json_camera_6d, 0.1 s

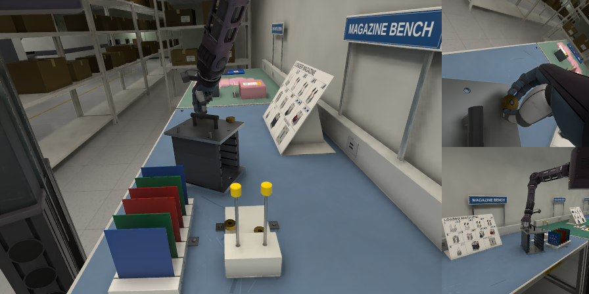R -60 -104 770, 5 90 43, -40 -38 83, 21, tips 12 22 104, 20 55 105, 5 55 105, -8 36 47, -18 35 43. Base. Camera 415, -6 -90 -43
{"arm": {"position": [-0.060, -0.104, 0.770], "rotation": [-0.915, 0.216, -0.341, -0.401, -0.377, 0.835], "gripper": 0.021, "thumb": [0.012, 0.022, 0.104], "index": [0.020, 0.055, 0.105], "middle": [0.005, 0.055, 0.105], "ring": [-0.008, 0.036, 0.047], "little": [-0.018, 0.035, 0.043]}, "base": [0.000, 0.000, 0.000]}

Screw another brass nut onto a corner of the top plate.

{"arm": {"position": [-0.060, -0.103, 0.770], "rotation": [-0.957, 0.171, -0.236, -0.286, -0.394, 0.873], "gripper": 0.005, "thumb": [0.013, 0.031, 0.102], "index": [0.019, 0.052, 0.104], "middle": [0.005, 0.051, 0.104], "ring": [-0.008, 0.036, 0.047], "little": [-0.018, 0.034, 0.043]}, "base": [0.000, 0.000, 0.000]}
